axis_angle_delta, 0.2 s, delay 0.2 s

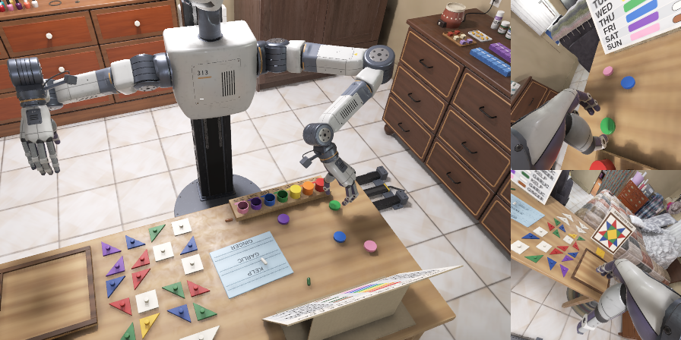R 355 -493 278, 0 0 -100, 100 0 0, 96, tips 15 -12 123, 21 106 124, 4 106 125, -13 107 122, -28 104 102. L 520 296 56, 0 0 -100, -77 -63 0, 48, tips 14 -15 124, 24 -78 125, 6 -78 125, -10 -41 65, -21 -39 59. Base. Camera 1266 -197 1025, -68 20 -71, 27 96 1

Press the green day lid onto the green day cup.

right position: 0.0 0.0 0.0
left position: 0.0 0.0 -0.8; rotation: 0.32 -0.25 0.91 0.5; gripper: 4.8; thumb: 0.0 0.0 0.0; index: 0.0 -0.1 0.0; middle: 0.0 0.0 0.0; ring: 0.0 0.0 0.0; little: 0.1 0.0 0.0
base: 0.0 0.0 0.0
